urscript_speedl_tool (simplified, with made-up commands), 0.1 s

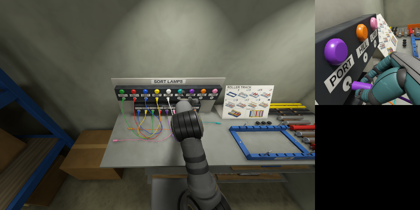R 261 513 635, -1 58 81, 100 0 2, 4, tips 12 26 104, 14 49 106, 5 38 53. Base. Head 0 42. Camera 740, 0 66 75, 100 0 0

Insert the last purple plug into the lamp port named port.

speedl(in_tool([0.010, -0.001, 0.011, 0.00, 0.00, 0.00]), a=5)
rq_move(255)
set_thumb([0.000, 0.000, 0.000])
set_index([0.000, 0.000, 0.000])
set_middle([0.000, 0.000, 0.000])
set_base([0.000, 0.000, 0.00])
set_head([0.00, 0.00])
